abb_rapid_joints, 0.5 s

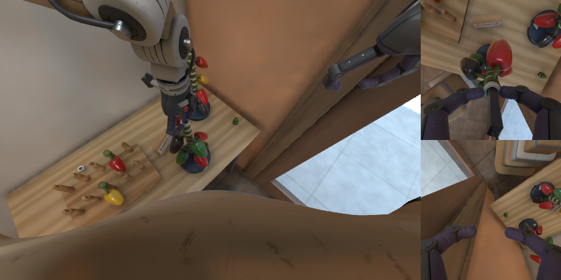R joints 159 44 -117 133 -74 41 84, 287 -282 1218, 15 1 -99, -4 100 0, 39, tips 0 -28 130, 0 27 131. L joints 121 -1 -109 106 -64 23 -12, 319 54 1071, 3 1 -100, 87 -50 2, 20, tips 0 20 130, 0 -16 130. Torso joints 587. Base. Camera 79 -5 1436, 45 -2 -89, -6 -100 0
T_ROB_R: MoveAbsJ [158.7,43.7,-116.7,133.4,-73.6,41.2,83.7], vmax, fine, tool0;
T_ROB_R: g_MoveTo 39.2;
T_ROB_R: Set_thumb [0.0,-28.4,129.9];
T_ROB_R: Set_index [0.0,27.4,130.8];
T_ROB_L: MoveAbsJ [121.2,-1.2,-108.5,106.4,-64.1,22.7,-11.9], vmax, fine, tool0;
T_ROB_L: g_MoveTo 19.7;
T_ROB_L: Set_thumb [0.0,20.0,129.6];
T_ROB_L: Set_index [0.0,-16.4,130.0];
Set_torso [587.3];
Set_base [0.0,0.0,0.0];

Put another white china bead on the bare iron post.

T_ROB_R: g_MoveTo 39.5;
T_ROB_R: Set_thumb [0.0,-28.1,130.4];
T_ROB_R: Set_index [0.0,28.1,130.7];
T_ROB_L: g_MoveTo 41.7;
T_ROB_L: Set_thumb [0.0,29.8,129.8];
T_ROB_L: Set_index [0.0,-28.6,130.2];
